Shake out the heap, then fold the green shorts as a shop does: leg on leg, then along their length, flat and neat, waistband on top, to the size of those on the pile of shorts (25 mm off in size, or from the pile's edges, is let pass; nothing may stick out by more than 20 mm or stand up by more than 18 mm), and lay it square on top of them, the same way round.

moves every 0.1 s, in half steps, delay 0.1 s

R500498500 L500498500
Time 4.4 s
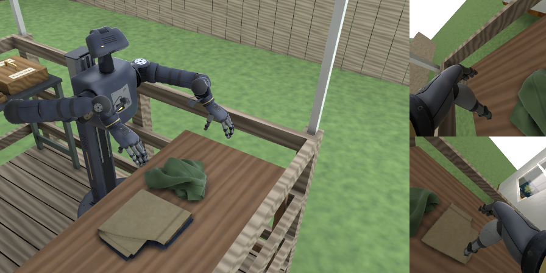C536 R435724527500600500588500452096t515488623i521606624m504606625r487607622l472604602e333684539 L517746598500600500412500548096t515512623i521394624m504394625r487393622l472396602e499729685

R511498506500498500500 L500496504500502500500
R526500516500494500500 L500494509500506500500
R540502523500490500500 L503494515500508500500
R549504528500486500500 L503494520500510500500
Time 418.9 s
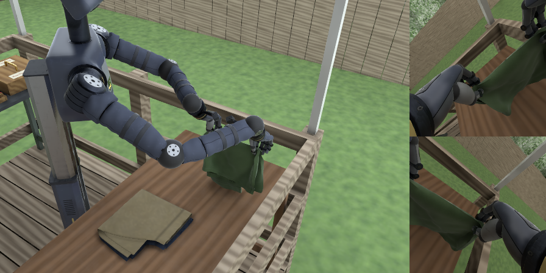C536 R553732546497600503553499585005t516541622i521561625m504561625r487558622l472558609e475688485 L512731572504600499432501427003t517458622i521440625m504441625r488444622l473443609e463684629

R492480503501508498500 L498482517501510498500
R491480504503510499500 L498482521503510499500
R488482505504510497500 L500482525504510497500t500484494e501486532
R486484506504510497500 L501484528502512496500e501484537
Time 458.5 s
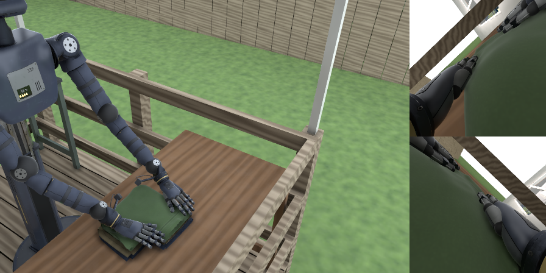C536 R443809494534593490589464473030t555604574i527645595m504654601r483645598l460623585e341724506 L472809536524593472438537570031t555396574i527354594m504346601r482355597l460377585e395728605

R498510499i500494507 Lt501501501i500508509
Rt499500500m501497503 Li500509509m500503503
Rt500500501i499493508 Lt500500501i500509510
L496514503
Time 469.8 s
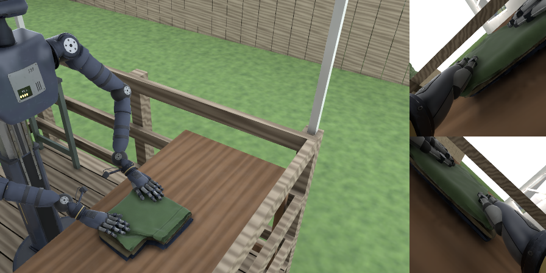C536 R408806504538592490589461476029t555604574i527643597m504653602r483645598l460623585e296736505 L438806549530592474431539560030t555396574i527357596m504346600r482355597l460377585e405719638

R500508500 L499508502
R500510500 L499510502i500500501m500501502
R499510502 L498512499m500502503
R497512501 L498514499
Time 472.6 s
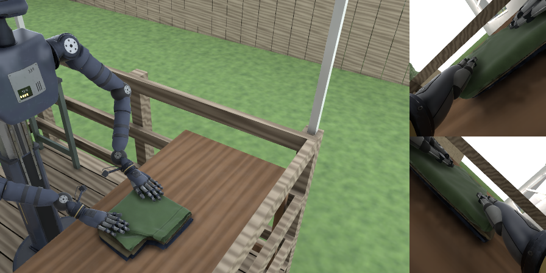C536 R407802504538592490589460476026t556603575i527639602m504649607r482645597l461623585e293736503 L437802550530592474431540560025t554396575i527361601m505352607r482354597l460377585e405718641

R460486511i500504496 L467486524m500496495r500499498e498490521
R455494513m500503496 L461494527t501500500m500496496r500499499
R455498513m500501498 L461498527m500498497r500498498
R456502511 L464504526t499500500r500498497
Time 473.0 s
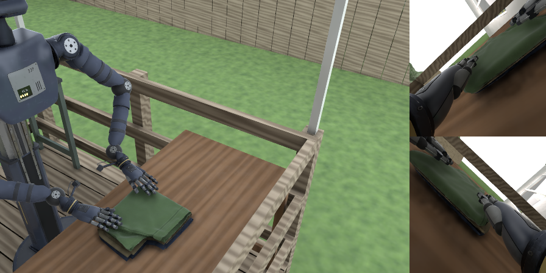C536 R398800506538592490589461476029t556604575i527643597m504653602r482645597l461623585e284734504 L429800555530592475431539560029t556396574i527357597m505347602r482356599l460377585e403716647

R463508510e470496509 L468510522r500498497
R476516508e484500514 L479518514
R487524502 L487524507t501500500r500499498
R495524502 L495524502r500498497
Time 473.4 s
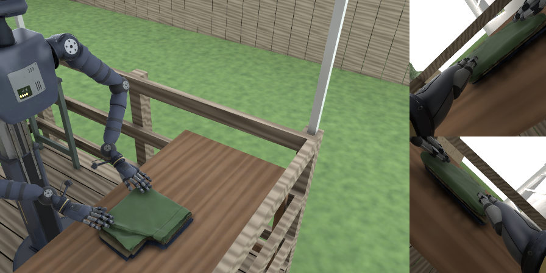C536 R391803508538592490589461476029t556604575i527643597m504653602r482645597l461623585e279734507 L424803559530592475431540560029t555396574i527357597m505347602r483356599l460377585e400718648

R497520501 L499518502
R500510500 L500508500r500498497
L500502500t501500500
Lr499497496
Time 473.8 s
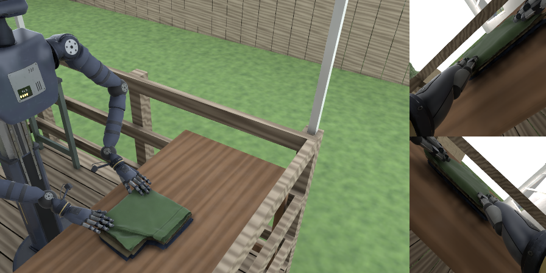C536 R391806508538592490589461476029t556604575i527643597m504654602r482645597l461623585e280735510 L423806559530592474431539560029t556396574i527357597m505347601r483357600l460377585e399719647

hold
L500500500r499496495
R500502500 L499504502t499500500r500496494
R498508499 L499508502
R497510501 L499512502m499500501r500498497
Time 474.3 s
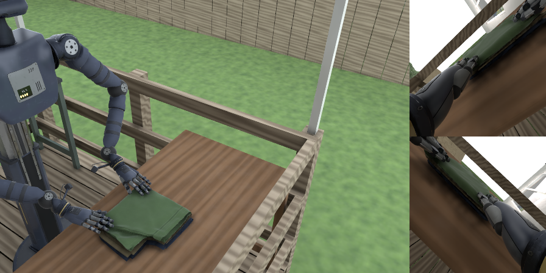C536 R391807508538592490589461477029t556604575i527643597m504654601r482645597l461623585e280735511 L423807559530592474431540560030t556396574i527356596m505346601r482355598l460377585e399719647

R499510502 L499514502
R500510500m500499501 L497512501i499501501r500498497
R498508499 L497512501i499502503m499502503
Rm500498503 Lm500503504r500498496
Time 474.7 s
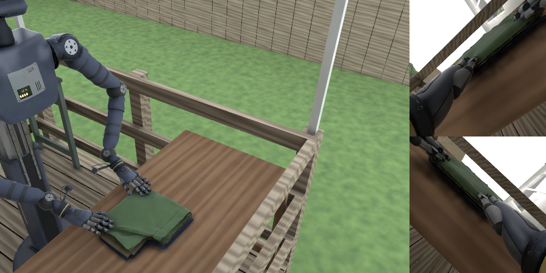C536 R391809508539592490589460477031t556604575i527645595m504655600r482645597l461623585e281735513 L423809559531591474431541560032t556396574i527355594m504344599r482355597l460377585e398721645

R500508500i500498503m500497504 L500508500i500504505m500504505r500498496
R500508500i500497504 L500510500r500498495
R498508499m500496505 Li500505506r500498494
R500510500i500496505 Lm500505506r500497493
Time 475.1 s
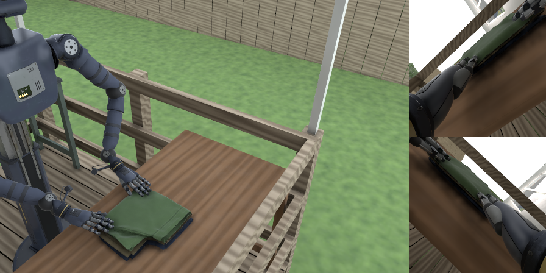C536 R391809508539591490588459477032t556604575i527646595m504655599r482645597l461623585e281735514 L423810559532591473431542560032t556396574i526354594m504344599r482353595l460377585e397721645

Ri500495505m500495506 L499510502i500506506r500498494
R498512499 Li500506507m500506507r500501502
Ri500495505m500494506 L501510503i500507507m501507507r500504507
Ri500495506m500494506 L501512503i501507508
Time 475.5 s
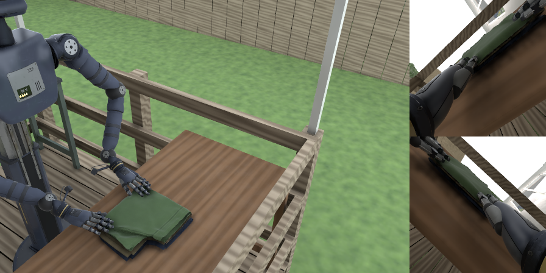C536 R391809508540591490588459477031t556604574i527645594m504655600r482645597l461623585e281736515 L423810559532591473431542559032t556396574i526354594m504344599r482351591l460377585e397721645

R497514501i500494506m500494507 Lm501508508
Ri500494507m500493507 Li500507508r501502503
Rm500493508 Li500508509m500508509r501502503
R498512499i500493508 Lm500508509r501502504
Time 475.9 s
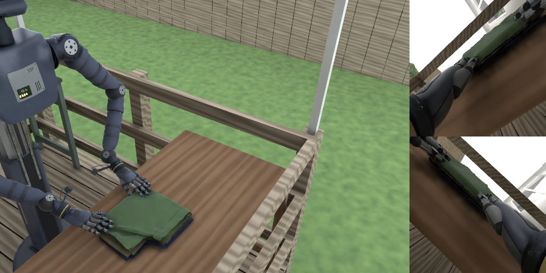C536 R391809508540591490588458477031t556604574i527645595m504655600r482645597l461623585e281736516 L423810559533590472432543559031t556396574i527355595m504345600r482354596l460377585e397721645

Rm501492509 Li500508509m500509509
Li500508509m500509509r501503503
Ri500493508 Li500508509m500509509
Ri500493508m500492509
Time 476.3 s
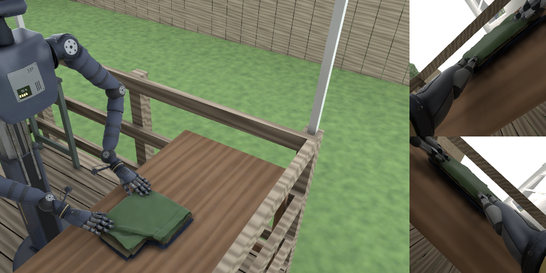C536 R391809508541591490588458477030t556604574i527644596m504654601r482645597l461623585e281736516 L423809559533590472432543559030t556396574i527356596m504346601r482355597l460377585e397721645

Li500508508m500508509
Ri500492508m500492509 Lr500502502
R497514501 L498510504i500509508
R497512501m500491508 L498508504m501509509
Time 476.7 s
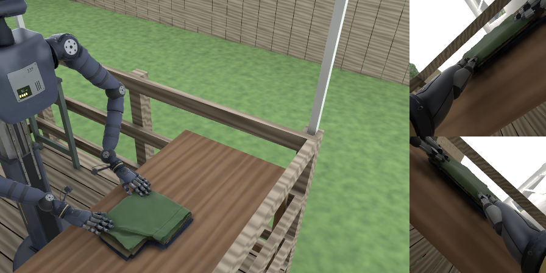C536 R391809508541591489588458477029t556604574i527643597m504654602r482645597l461623585e281736516 L423809559533590472432543559030t556396574i527357597m504347602r483356598l460377585e397721645

R497512501 Lr500501502
R496512500 L497508505
R495512502 L495508504
R492512503i500494506m500493507 L493508505i500506507m500507507
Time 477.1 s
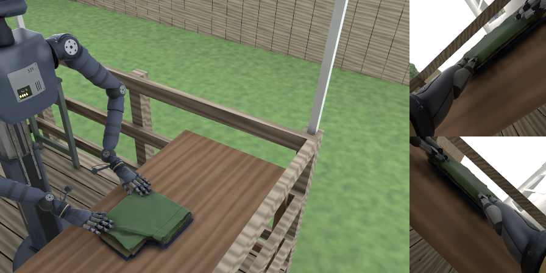C536 R391809508540591490588458477028t556604574i527643598m504652602r482645597l461623585e281736515 L423809559533591473432543559029t556396574i527358598m505348603r482356598l460377585e398721646

R492510503 L492508507
R492510503m501494507 L492508507m500506507
R491510504i500495506 L490506506r500501500
R491508504i500495505 L489506508r500500499
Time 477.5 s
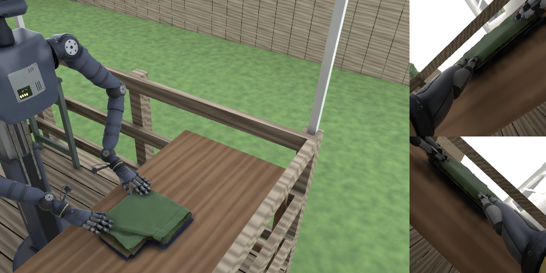C536 R391808508540591490588459476029t556604574i527643597m504653602r482645597l461623585e280735515 L423808559532591473431542559029t556396574i527358598m504347603r482356599l460377585e398720646

R491508504 L489506508i500506506
R491508504500498504500 L489506508i499505505m501506506
L492504507r500499500
R494506503m501494506 Lm501506505
